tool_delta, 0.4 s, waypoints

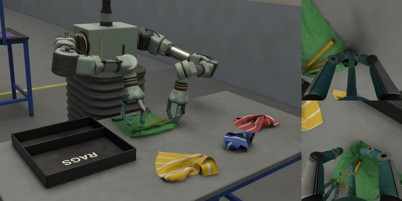R -31 590 1365, 22 93 -30, -55 37 75, 49, tips 0 -33 147, 28 16 146, -28 16 146. L 134 636 1496, -11 99 -8, 80 14 59, 0, tips 0 6 147, 5 -3 146, -5 -3 147. Base. Camera 655, 1 34 94, 100 -4 0

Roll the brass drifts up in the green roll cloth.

R500500500500500500499t500501500i500500500m501500500 L501489502500500501535t500475483i470517473m531518472 B500500500
